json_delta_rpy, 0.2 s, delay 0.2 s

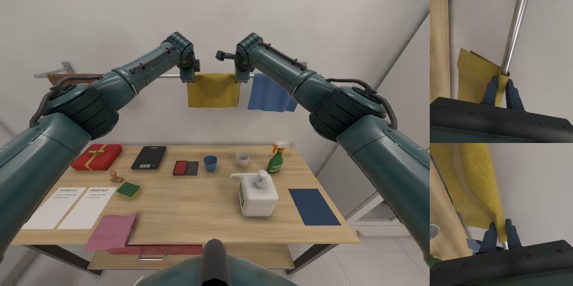R 789 -101 1274, 85 0 -53, 53 1 85, 19. L 788 100 1275, 84 0 -54, 54 -1 84, 18. Base. Head 0 38. Camera 117 0 1427, 79 0 -62, 0 -100 0

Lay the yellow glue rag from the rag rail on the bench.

{"right": {"position": {"x": -1.8, "y": 0.0, "z": 1.0}, "grip": 0.15}, "left": {"position": {"x": -1.4, "y": 0.1, "z": 1.1}, "grip": 0.15}}
